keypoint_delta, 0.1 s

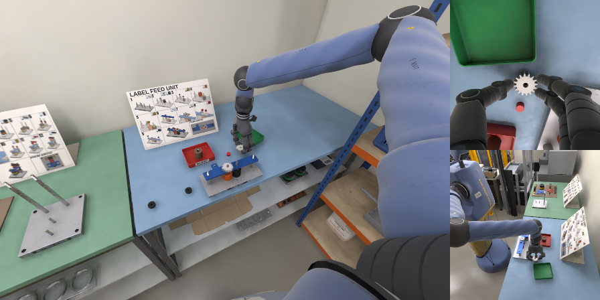R 80 638 686, 0 100 0, 53 0 -85, 42, tips 0 -33 176, 15 32 178, -15 31 178. Base. Camera 674, 0 70 72, 100 0 0

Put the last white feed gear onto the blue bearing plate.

R500500500508500487491500514t500501500i500497500m500496499 B500500500
